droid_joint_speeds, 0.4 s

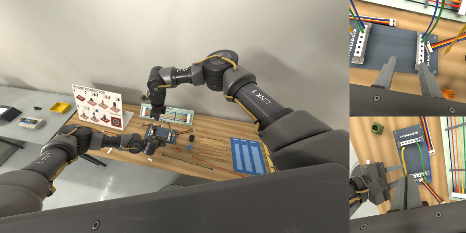R joints 89 -4 -109 74 -64 3 98, 544 37 256, 5 13 -99, 94 -33 0, 2. L joints 57 17 -115 92 -5 -53 103, 500 25 85, 58 -29 -76, -41 -91 3, 40. Torso joints 923. Base. Camera 123 -10 830, 59 -8 -80, -14 -99 0

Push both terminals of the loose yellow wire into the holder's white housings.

[-0.01, -0.07, -0.02, -0.14, 0.01, 0.05, -0.06, 1.00, -0.03, -0.06, 0.04, -0.06, -0.04, 0.00, 0.01, 0.64, 0.000, 0.000, 0.000, 0.000]
